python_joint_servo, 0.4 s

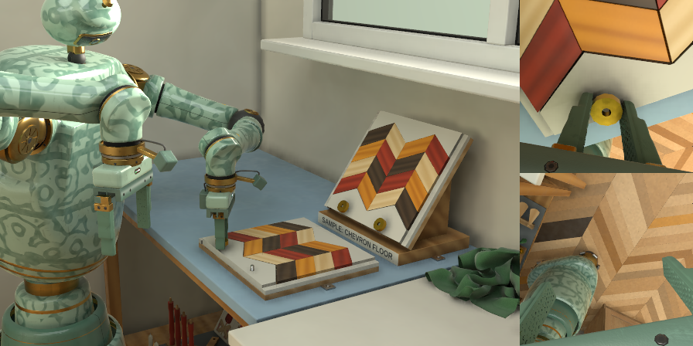R joints -4 115 21 118 142 -98 64, 417 -382 215, 0 0 -100, 0 -100 0, 110. L joints 83 19 -84 109 112 -118 -41, 424 29 43, 0 0 -100, 20 -98 0, 29. Torso joints 233. Base. Camera 926 -1315 628, -28 92 -29, 96 29 0
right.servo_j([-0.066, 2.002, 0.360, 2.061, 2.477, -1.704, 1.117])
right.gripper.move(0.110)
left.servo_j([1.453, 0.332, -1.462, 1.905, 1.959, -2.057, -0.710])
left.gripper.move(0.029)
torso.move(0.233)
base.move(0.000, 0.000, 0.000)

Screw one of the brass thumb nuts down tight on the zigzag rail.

right.servo_j([-0.065, 2.004, 0.361, 2.061, 2.479, -1.704, 1.118])
left.servo_j([1.354, 0.319, -1.351, 1.908, 1.977, -2.211, -1.547])
left.gripper.move(0.019)
